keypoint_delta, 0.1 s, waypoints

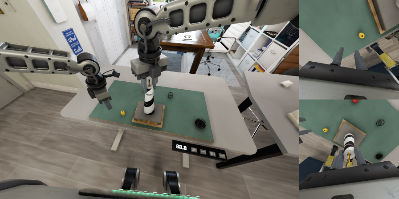R -1 269 297, -1 100 0, 85 1 52, 33. L -202 381 302, 0 100 0, 52 0 -85, 34. Base. Head 4 49. Camera 470, 0 75 66, 100 0 0

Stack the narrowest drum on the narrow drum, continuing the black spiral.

R501508502504500504496500500 L500500500500500500500500500 B500500500 E500500
